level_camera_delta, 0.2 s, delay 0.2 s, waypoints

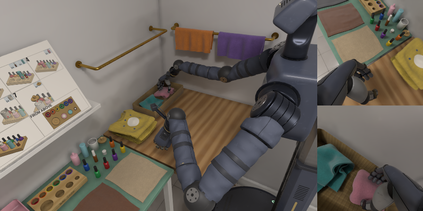R -25 805 1322, -5 100 -8, -83 0 55, 55, tips 15 11 124, 21 82 125, 4 81 125, -12 82 122, -28 85 109. L -39 726 773, 6 68 73, 62 -60 51, 32, tips 15 -23 124, 21 -70 125, 4 -70 125, -13 -70 122, -28 -73 109. Base. Camera 858, -5 58 82, 100 8 0

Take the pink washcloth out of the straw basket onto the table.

R500509500500500500499t500500500i500500500m500500500r500500500l500499500 L500500500t500500500i500500500m500499500l500500500 B500500500
